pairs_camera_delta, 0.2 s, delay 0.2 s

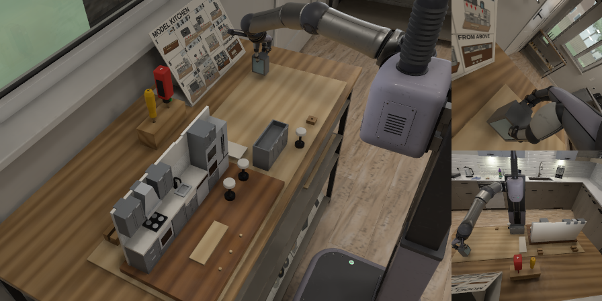R 136 -360 1655, 4 72 69, 56 -59 58, 40, tips 13 12 105, 20 64 105, 6 64 105, -8 35 47. Base. Camera 993, -4 -72 -69

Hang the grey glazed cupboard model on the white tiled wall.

position x=-2 y=+1 z=-5 rotation rx=+0.3 ry=+0.0 rz=-0.1 grip=-15 thumb thumb_x=+1 thumb_y=+15 thumb_z=-2 index index_x=-1 index_y=-8 index_z=-1 middle middle_x=+0 middle_y=-7 middle_z=-2 ring ring_x=+0 ring_y=+0 ring_z=+0 | base forward=-17 left=+93 turn_left=+0.2
